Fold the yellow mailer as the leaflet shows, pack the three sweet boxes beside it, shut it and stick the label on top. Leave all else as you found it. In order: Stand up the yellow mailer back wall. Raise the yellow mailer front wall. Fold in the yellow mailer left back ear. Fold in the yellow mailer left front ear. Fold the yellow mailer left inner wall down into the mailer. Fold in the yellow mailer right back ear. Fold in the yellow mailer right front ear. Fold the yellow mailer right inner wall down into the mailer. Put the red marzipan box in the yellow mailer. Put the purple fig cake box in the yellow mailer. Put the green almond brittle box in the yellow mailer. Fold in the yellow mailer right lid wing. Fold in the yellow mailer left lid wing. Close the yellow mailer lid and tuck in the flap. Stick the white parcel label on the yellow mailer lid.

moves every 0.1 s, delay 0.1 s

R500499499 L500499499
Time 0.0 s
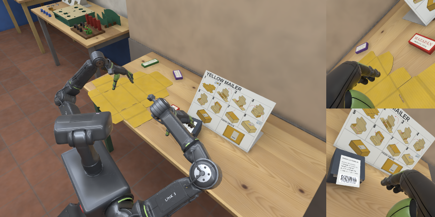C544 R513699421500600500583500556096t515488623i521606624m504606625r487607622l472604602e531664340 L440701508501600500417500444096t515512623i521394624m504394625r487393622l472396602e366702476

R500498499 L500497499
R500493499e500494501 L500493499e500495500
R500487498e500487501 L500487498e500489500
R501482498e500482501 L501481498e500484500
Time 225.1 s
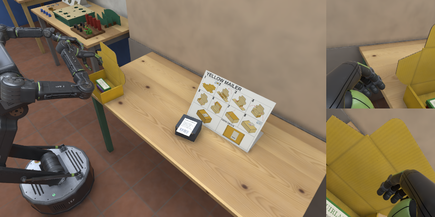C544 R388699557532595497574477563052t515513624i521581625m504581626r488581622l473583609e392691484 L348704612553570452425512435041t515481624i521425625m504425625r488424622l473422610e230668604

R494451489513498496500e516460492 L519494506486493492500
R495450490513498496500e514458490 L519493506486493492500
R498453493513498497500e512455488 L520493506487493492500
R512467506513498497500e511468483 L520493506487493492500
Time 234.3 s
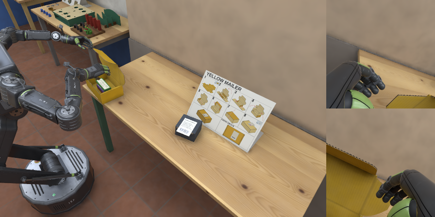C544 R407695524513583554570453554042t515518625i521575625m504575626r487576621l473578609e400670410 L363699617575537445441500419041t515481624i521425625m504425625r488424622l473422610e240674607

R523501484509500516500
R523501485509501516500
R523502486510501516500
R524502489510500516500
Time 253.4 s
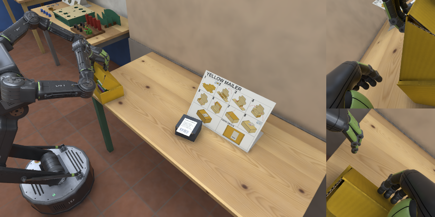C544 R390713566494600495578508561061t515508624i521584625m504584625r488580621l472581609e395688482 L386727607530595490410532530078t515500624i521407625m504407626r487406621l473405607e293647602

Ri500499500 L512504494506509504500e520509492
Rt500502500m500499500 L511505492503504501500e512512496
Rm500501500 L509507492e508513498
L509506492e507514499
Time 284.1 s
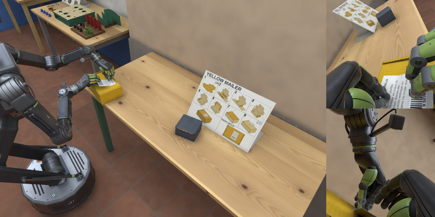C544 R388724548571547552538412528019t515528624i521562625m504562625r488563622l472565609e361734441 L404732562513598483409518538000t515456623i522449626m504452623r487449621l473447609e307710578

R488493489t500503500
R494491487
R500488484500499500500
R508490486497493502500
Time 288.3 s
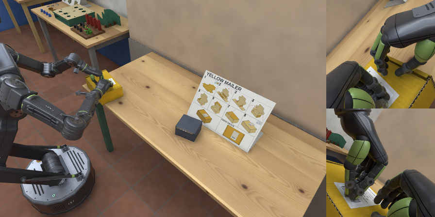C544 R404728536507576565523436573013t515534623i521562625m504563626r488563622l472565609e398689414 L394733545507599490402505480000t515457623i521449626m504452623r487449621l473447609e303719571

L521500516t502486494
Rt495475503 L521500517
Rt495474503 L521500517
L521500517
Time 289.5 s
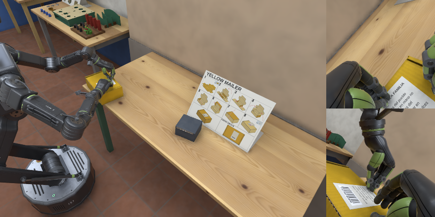C544 R404728536507576564524436573014t515533625i521562625m504563626r488563622l472565609e398689413 L407732564507599490402505480000t515456623i522449626m505452624r487449621l473447609e310711574

R504476490e505471492 L489468506t501489496i498508497m500502499e499486515
R509472479t498489500e500469481 L477465512t500499499i499503498m499499500e491486522
R513474470t500506500e493471473 L465473519t500501500i499502499m499499501e480493523
R515480465500500500500t503519499e487479469 L457484525
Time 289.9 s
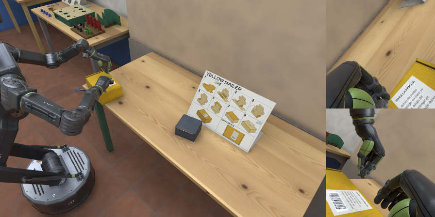C544 R408718530507577564524436574039t511508626i521562625m504563626r488563622l472565609e400677410 L401719568508599490402506480000t515457623i522449626m504451624r487449621l473447609e308707581

R517484463t503521499 L454491528500500501500
R517486464 L455493528
R516488468t501507499 L460494525
R514490473 L467495520
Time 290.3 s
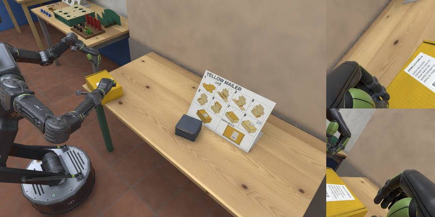C544 R416711514508577564524436573018t514529625i521562625m504563626r488563622l472565609e392671395 L381715580508599490402505479000t515458623i521448626m504451625r487449621l473447609e293707590

R512490477 L470496519
R508493485 L465495522
R502496495 L457494526
L454493529
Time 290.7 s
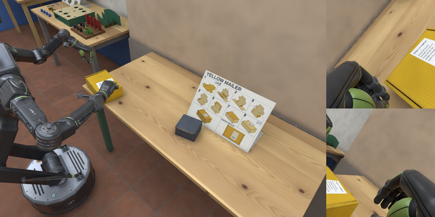C544 R420709505507577564524437573016t515531624i521562625m504563626r488563622l472565609e385673388 L367712589507599490402505479000t515458623i521448626m504451625r487449621l473447609e280707595

L455493528
L470495518
hold
L499499500
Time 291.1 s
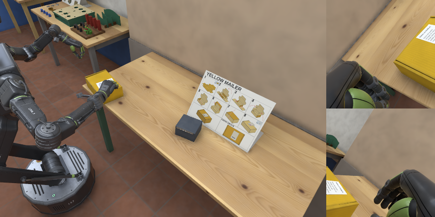C544 R420708506507577564524436573016t515531624i521562625m504563626r488563622l472565609e385673388 L351710599508599490402506479000t515458623i521448626m504451625r487449621l473447609e262704599

hold
Rt500496500i500504500m500504499r500504500l500504500
R499498495t500484500i500516500m500515499r500514500l500513500 L496499501t500506501i500495501m500493501r499493502l498494502
R501498489t500473500i500527500m500525500r500521501l499525499 L492498502t500523502i502477502m500480502r499476503l498481503
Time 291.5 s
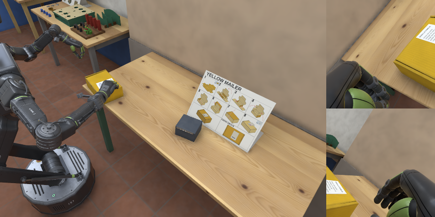C544 R420708506507577564524436573020t515529624i521564625m504565625r488565622l472567609e385673388 L352710599507599490402505479000t515458623i521448626m504451625r487449621l473447609e262704599

R502499486i500523500r500523500l500520499 L490497502t500536501i501467502m500465502r499466501l499466500
R502499486i500514500m500514500r500514500l501512499e492498492 L490497502t500533499i499471499m501466499r501474499l501469497
R502499486r500508499e492499493 L490498502t500520499i498480498
R502500486499499500500l501501500e493496493 L490498502r501490498l501492497
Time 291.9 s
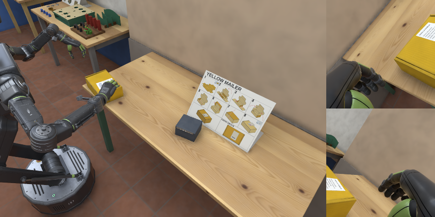C544 R421708500508577564524436573070t515504624i521590625m503589625r488589622l472590609e382672385 L348709600508599490402505479062t515493625i522416627m504415626r487416623l471412610e258703599

R502499487l500502499e494495494 L490498503i500495499r500493499l501497499
R501498488e494495494 L490497503
R501499487e493498494 L490497502
R502499487e491504493 L490498502
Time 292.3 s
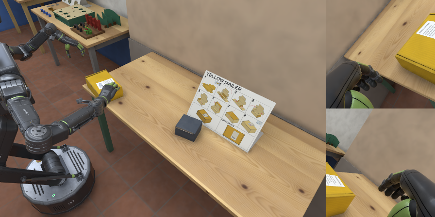C544 R423708493507577563524437574072t515503624i521591626m503590625r488591622l473589609e379670381 L343708601508599490402505479073t514498625i521409626m504410625r487409622l473408608e253702599

R502499486 L490497503
R502499486 L490497502
R501499490 L493498501
R500499496
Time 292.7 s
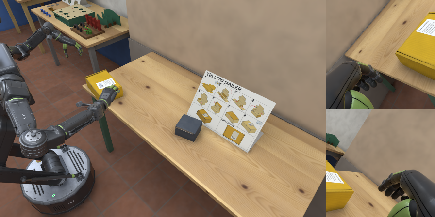C544 R424708488508577563524437574072t515503624i521591626m503590625r488591622l473589609e375673379 L340708602508599490402505479073t514498625i521409625m504410625r487409622l473408608e250701599

hold
hold
hold
hold
hold
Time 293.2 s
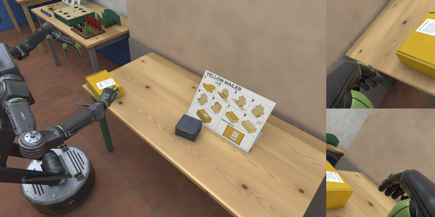C544 R424708487507577563524437574072t515503624i521591626m503590625r488591622l473589609e374673379 L340707602507599490402505479073t514498625i521409625m504410625r487409622l473408608e250701599

R499499501
hold
R499499500
hold
hold
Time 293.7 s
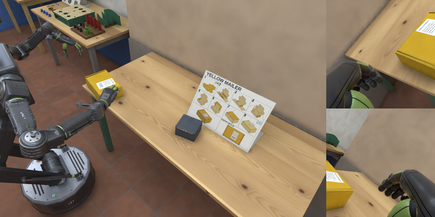C544 R424708487507577563524437574072t515503624i521591626m503590625r488591622l473589609e375673379 L340707602507599490402505479073t514498625i521409625m504410625r487409622l473408608e250701599

hold
hold
hold
hold
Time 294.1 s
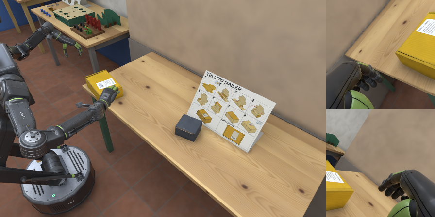C544 R424708487507577563524437574072t515503624i521591626m503590625r488591622l473589609e375673379 L340707602507599490402505479073t514498625i521409625m504410625r487409622l473408608e250701599

hold
hold
hold
hold
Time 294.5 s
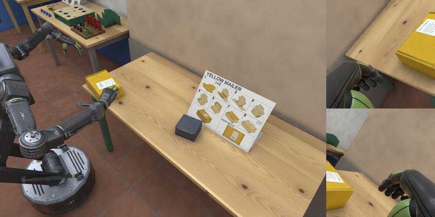C544 R424708487507577563524437574072t515503624i521591626m503590625r488591622l473589609e375673379 L340707602507599490402505479073t514498625i521409625m504410625r487409622l473408608e250701599

done
